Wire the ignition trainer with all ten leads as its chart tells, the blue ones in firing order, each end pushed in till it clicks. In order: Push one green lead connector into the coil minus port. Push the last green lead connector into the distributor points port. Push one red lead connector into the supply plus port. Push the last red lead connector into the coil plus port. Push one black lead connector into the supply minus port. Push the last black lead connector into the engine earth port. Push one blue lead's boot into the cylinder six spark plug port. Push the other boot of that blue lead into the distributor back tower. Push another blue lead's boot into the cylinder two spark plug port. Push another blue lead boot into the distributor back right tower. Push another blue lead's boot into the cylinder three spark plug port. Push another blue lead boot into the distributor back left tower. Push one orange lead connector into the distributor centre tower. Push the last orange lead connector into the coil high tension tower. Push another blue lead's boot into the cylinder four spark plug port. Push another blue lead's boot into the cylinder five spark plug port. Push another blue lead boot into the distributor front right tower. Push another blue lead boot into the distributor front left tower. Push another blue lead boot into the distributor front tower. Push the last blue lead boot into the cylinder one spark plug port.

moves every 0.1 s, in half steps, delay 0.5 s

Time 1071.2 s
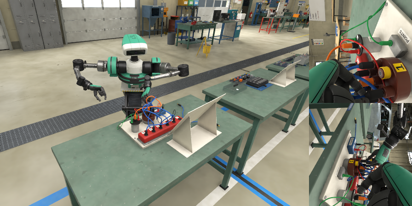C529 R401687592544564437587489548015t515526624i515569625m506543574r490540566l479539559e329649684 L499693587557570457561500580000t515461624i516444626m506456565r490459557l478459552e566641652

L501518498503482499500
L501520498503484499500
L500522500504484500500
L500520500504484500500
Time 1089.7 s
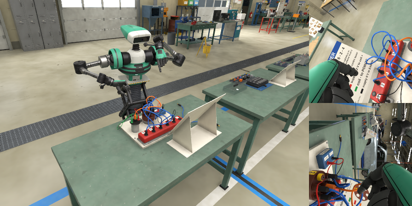C529 R454667577565564459560488579015t515526624i515569625m506543574r490540566l479539559e352637635 L515623604516599501493500600072t515512623i515394624m507456575r490460567l478461559e559625674

R463482461 L563574545507516514500t500487500i500513500
R463482461 L561572544508516515500t500489500i500512500
R468484465 L559574543509518518500t500491500i500512500
R472486471 L560574542509520519500t501500500i500503500r500500499
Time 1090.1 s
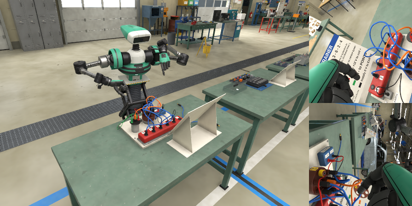C529 R449664573566563459560488579015t515526624i515569625m506543574r490540566l479539559e352638634 L525635612513599502496499600047t515495624i515410625m507456575r490460567l478461559e572631689

R475486473 L559576539508522521500t502487497i502515497m500501498r500500497l501500499
R477486474 L557576538509524522500t500498500i500503500m500501500r500500499l501500500
R481490480 L554576536509524522500t500494499i500507499m500500499
R485494484 L553576534510526525500t501483495i502516495m500500498r500500498l500499498
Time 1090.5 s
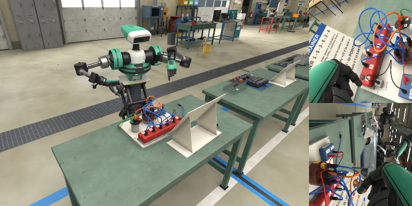C529 R441661565566564459560488579015t515526624i515569625m506543574r490540566l479539559e354641632 L538651622502600506508494599025t515480624i515425625m507456575r490460567l478461559e580642709

R488494488 L551576533510526525500t500498500i500502500m499500500r501500500l500500501
R490494489 L547576531510528525500t499506502i499493502r500500501l500500501
L545578530511528527500t499512503m500500502
L544580529511530527500
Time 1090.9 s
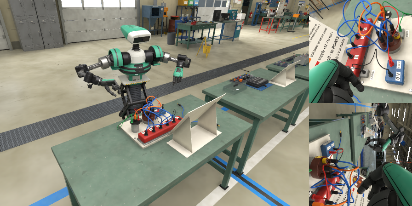C529 R436658559566564459561488579015t515526624i515569625m506543574r490540566l479539559e357643630 L550668631488598513527490596012t516473624i516434625m507457574r490460565l479461559e582646726

L541580526511530527500
L537580524511530527500
L535584523512530526500e482530440
L534586522511528523500
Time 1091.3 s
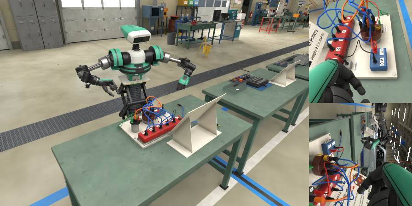C529 R433657556565564459561488579015t515526624i515569625m506543574r490540566l479539559e358644628 L560684638473593525547490588010t515471624i516436625m506457574r490460566l479461559e580651728

L527578517508520517500
L517570515504512511500
L511554510
L506538505
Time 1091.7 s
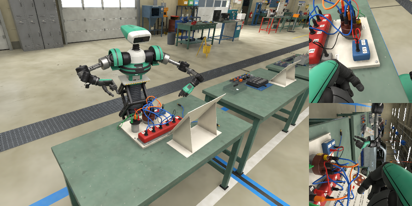C529 R434657556565564459561488579015t515526624i515569625m506543574r490540566l479539559e358644629 L568701645461583539566495575015t515475624i515432625m507457574r490460566l479461560e577659719

L502518501501502498500
hold
hold
hold
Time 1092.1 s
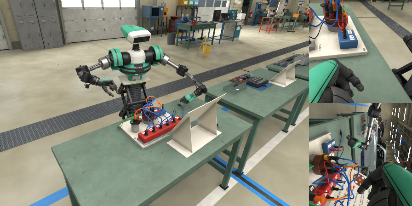C529 R434657556565564459561488579015t515526624i515569625m506543574r490540566l479539559e358644629 L573717649457576548575501566016t515475624i515432625m507457574r490460566l479461560e573664708

hold
hold
hold
R499498502
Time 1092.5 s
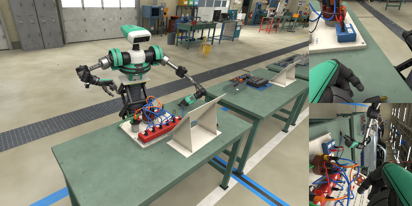C529 R433657556565564459561488579015t515526624i515569625m506543574r490540566l479539559e358644629 L574720649458576549576500565016t515475624i515432625m507457574r490460566l479461560e572665707

hold
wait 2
L499502502
L496504505
L495504506
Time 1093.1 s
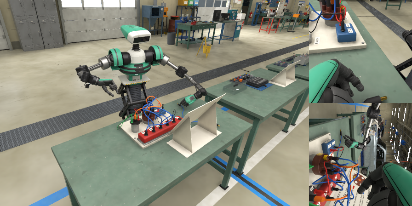C529 R433657557565564459561488579015t515526624i515569625m506543574r490540566l479539559e358644629 L574720649458576549576500565016t515475624i515432625m507457574r490460566l479461560e572665707

L494506508
L494506508
L495506506
L495506506
L495508506
L495506506
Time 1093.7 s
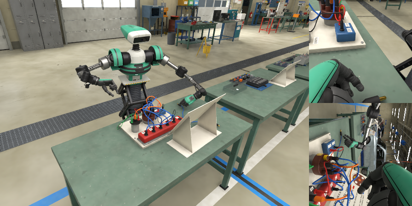C529 R433657557565564459561488579015t515526624i515569625m506543574r490540566l479539559e358644629 L573721650458576549576500565016t515475624i515432625m507457574r490460566l479461560e572665708

L496506505
L496508505
L496510505
L498510504
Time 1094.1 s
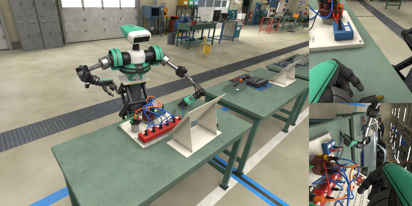C529 R433657557565564459561488579015t515526624i515569625m506543574r490540566l479539559e358644629 L572722651458576549576500565016t515475624i515432625m507457574r490460566l479461560e572666710

L499510502
L500510500
L500510500
L498510499
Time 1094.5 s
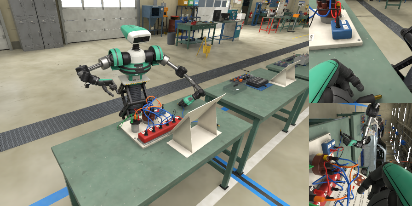C529 R433657557565564459561488579015t515526624i515569625m506543574r490540566l479539559e358644629 L571724653458576549576500565016t515475624i515432625m507457574r490460566l479461560e572667712

L498512499
L500508500
L499498502
Lt498500500
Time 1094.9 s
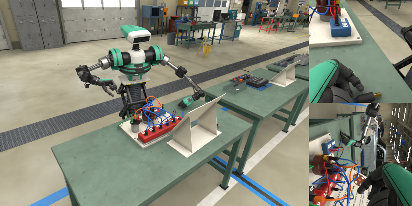C529 R433657557565564459561488579015t515526624i515569625m506543574r490540566l479539559e358644629 L571727653458576549576500565016t515475624i515432625m507457574r490460566l479461560e571667711

hold
hold
hold
hold
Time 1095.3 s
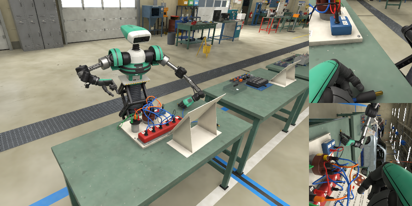C529 R433657557565564459561488579015t515526624i515569625m506543574r490540566l479539559e358644629 L570728653458576549576500565015t517475624i515432625m507457574r490460566l479461560e571668710

L502498501
L502498501500498500500
L502502501
L500506500
L500506500
L499506502
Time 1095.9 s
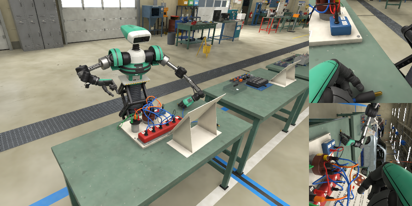C529 R433657557565564459561488579015t515526624i515569625m506543574r490540566l479539559e358644629 L570728653458576549576500565015t515474624i515432625m507457574r490460566l479461560e571668711

L499506502
Lt498498500i499503500
Lt499496500i500505500
hold
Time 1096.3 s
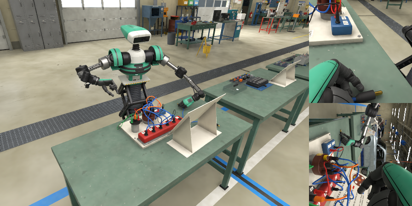C529 R433657557565564459561488579015t515526624i515569625m506543574r490540566l479539559e358644629 L571728653458577549575500566015t516475624i515432625m507457574r490460566l479461560e571668710

Lt498496500i500507500
Lt498496500i500507500
Lt498496500i500507500
Lt499496500i501509499
Lt499495500i501509499
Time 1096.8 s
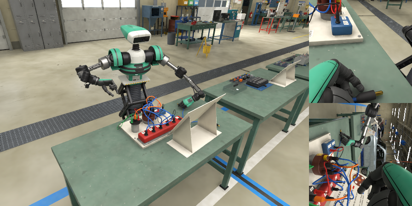C529 R433657557565564459561488579015t515526624i515569625m506543574r490540566l479539559e358644629 L571728652458577548575500566012t517472624i516434626m507457574r490460566l479461560e571668710

Lt498499500i500505499
Lt499491497i501511496m500500499r500500499l500500499
Lt500483494i503519492m500500497r500500497l501500497
Lt501477492i504523490
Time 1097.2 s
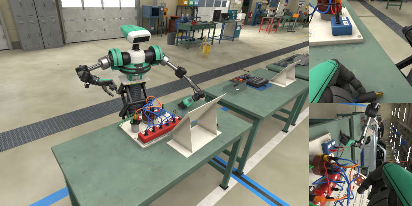C529 R433657557565564459561488579015t515526624i515569625m506543574r490540566l479539559e358644629 L570728652457577548575500566006t517469625i516440627m507457574r490460566l479461560e571668710

Lt501478492m500500497r500500497
Lt500478492m500500497r500500497l501500497
Li502523490m500500497
Lm500500497r500500497
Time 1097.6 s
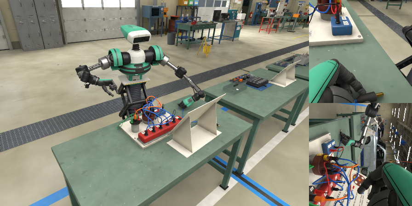C529 R433657557565564459561488579015t515526624i515569625m506543574r490540566l479539559e358644629 L571728652458577549575500566004t517468625i516443626m507457573r490460565l479461559e571668710

Lm500500497r500499497l500500498
hold
L497496501m500500497r500499497l500499498
L499488502
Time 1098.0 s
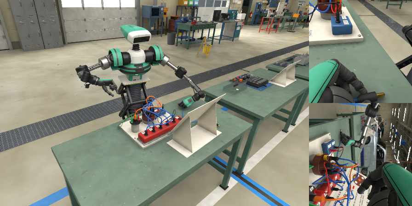C529 R433657557565564459561488579015t515526624i515569625m506543574r490540566l479539559e358644629 L571728653458577549575500566003t517467624i518443626m507456569r490460561l479461555e571668710

L499484502t501482494i502520492m500500497r500499498
L500486500t501488496i501513495m500499498l500499499
L500492500t501490497i501511496r500499499
Lm500499499r499499499l500499499
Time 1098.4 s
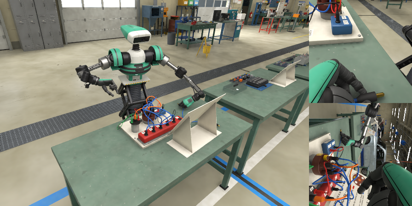C529 R433657557565564459561488579015t515526624i515569625m506543574r490540566l479539559e358644629 L571728653458576549576500566003t516467624i517443626m507456566r490459558l479460553e571668711

hold
Lr500499499
Lt502487496i502513495r500499500
Lt502482494i503518493
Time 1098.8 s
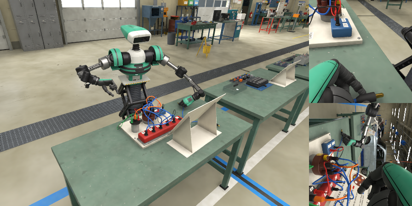C529 R433657557565564459561488579015t515526624i515569625m506543574r490540566l479539559e358644629 L571725653458576549575500566004t516468624i516442626m507456563r490458557l478459551e572667712

Li503519493
hold
Lt502482494
hold
hold
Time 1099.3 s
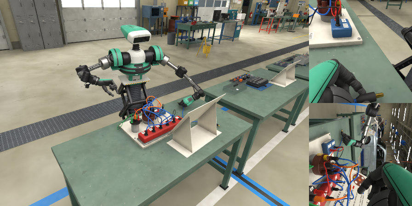C529 R433657557565564459561488579015t515526624i515569625m506543574r490540566l479539559e358644629 L571725653458576549575500566004t516468624i516442626m507455563r490457556l478458551e572667712

hold
L493496510
L488492521
L485490526
L485488526
L483486532
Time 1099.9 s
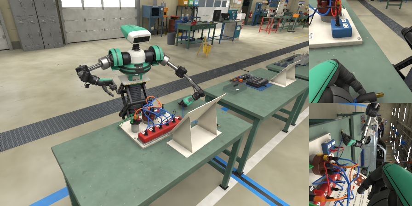C529 R433657557565564459561488579015t515526624i515569625m506543574r490540566l479539559e358644629 L571725653458576549575500566004t516468624i516443626m507455563r490457556l478458551e572667712

L477484540500500500500
L475482544
L474482545
L474482545t502478492i504522491
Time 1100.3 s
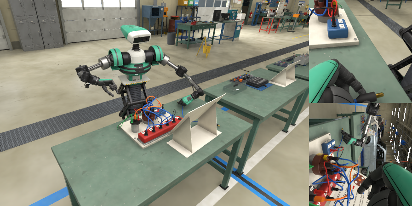C529 R433657557565564459561488579015t515526624i515569625m506543574r490540566l479539559e358644629 L568724657458577549576500565004t516468624i516443626m507455563r490457556l478458551e574667720

L475482544t503474490i505525488
L475482544500500500500t503471488i506529486
L475482544t503468485i506532483e508456544
L475482544t503474490i505525489r500500499
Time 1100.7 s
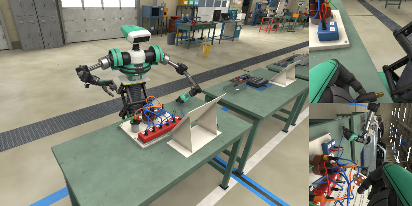C529 R433657557565564459561488579015t515526624i515569625m506543574r490540566l479539559e358644629 L563721665458577548576500565004t517468624i516443626m507455563r490457556l478458551e576663732

L477482544t501482494i503518493m500499499r500499499l500499499
L476482546
L477482544
L475484544m500500501l500500501
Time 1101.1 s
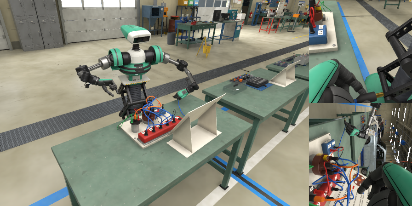C529 R433657557565564459561488579015t515526624i515569625m506543574r490540566l479539559e358644629 L557717675458577548576500566003t517467624i516443626m507455563r490457556l478458551e577655742

L475484544
L477482544r500501500
L477482544
L479484539500502500500
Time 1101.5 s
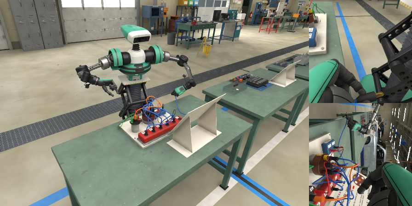C529 R433657557565564459561488579015t515526624i515569625m506543574r490540566l479539559e358644629 L552713685458577548575500566004t517467624i516443626m507454562r490456555l478458550e578644751

L482486534
L483488532
L484488530
L489490524
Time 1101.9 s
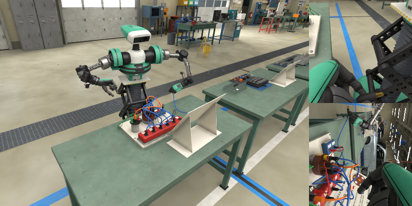C529 R433657557565564459561488579015t515526624i515569625m506543574r490540566l479539559e358644629 L548710693458577548575500566004t517468624i516443626m507454563r490456555l478458551e578635755

L491492518
L493494514
L492494512
L497496507
